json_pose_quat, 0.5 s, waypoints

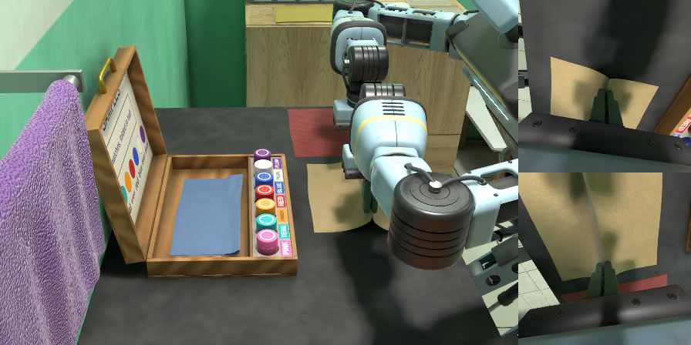R 387 -122 43, 1 -1 -100, 100 -1 1, 2. L 393 64 42, 0 0 -100, 100 1 0, 2. Base. Camera 623 975 680, -2 -85 -53, -100 2 0
{"right": {"position": [0.387, -0.122, 0.043], "rotation": [0.004, 0.710, 0.705, 0.001], "gripper": 0.002}, "left": {"position": [0.393, 0.064, 0.042], "rotation": [0.001, -0.703, -0.711, 0.003], "gripper": 0.002}, "base": [0.000, 0.000, 0.000]}

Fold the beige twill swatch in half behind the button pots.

{"right": {"position": [0.407, -0.119, 0.104], "rotation": [0.001, 0.709, 0.705, 0.003], "gripper": 0.000}, "left": {"position": [0.410, 0.064, 0.104], "rotation": [0.001, -0.700, -0.714, 0.003], "gripper": 0.006}}
